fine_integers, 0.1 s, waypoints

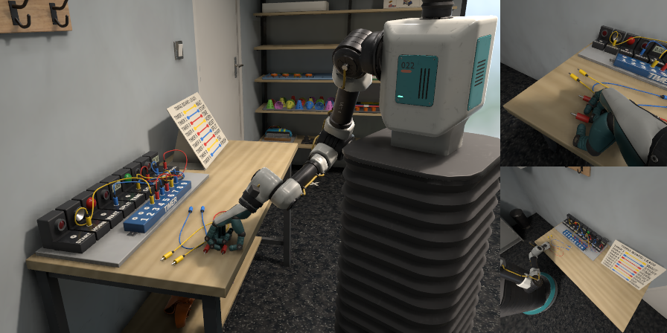R 346 -365 716, 34 25 -91, 59 -81 0, 11, tips 18 28 106, 17 66 107, 7 43 74, -10 41 66, -21 39 59. Base. Camera 966 359 1307, -67 -66 -34, -70 72 -3
34585,-36489,71600,-27975,-9135,-6207,1139,1817,2794,10616,1747,6554,10729,650,4312,7443,-964,4064,6554,-2135,3924,5942,0,0,0

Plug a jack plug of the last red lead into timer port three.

34561,-36613,71415,-27992,-9115,-6172,1234,1743,2792,10599,1668,6557,10739,648,4324,7386,-965,4071,6508,-2082,3934,5846,11,-9,6
